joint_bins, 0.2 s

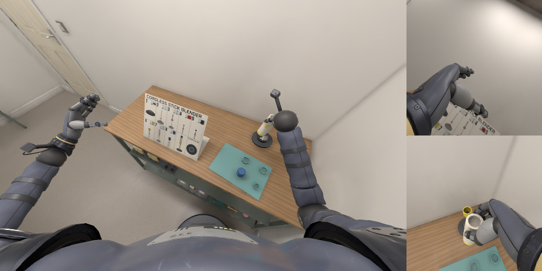R joints 13 22 -7 113 -9 -89 89, 566 -331 301, 50 17 -85, 33 -95 0, 37, tips 19 20 124, 20 71 126, 2 72 125, -12 63 121, -28 67 109. L joints -16 54 8 94 3 40 125, 502 385 435, 43 -90 6, -80 -41 -43, 96, tips 15 12 123, 21 -106 124, 4 -106 125, -13 -107 122, -28 -104 102. Torso joints 929. Camera 123 0 810, 57 0 -82, -1 -100 0

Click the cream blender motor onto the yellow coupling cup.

150 134 136 113 145 126 111 57 127 128 128 128 128 128 128 128 128 128 128 128 128 128 128 128 128 128 128 128 128 128 255 128 128 128 128 128 128 128 128 128 128 128 128 128 128 128 128
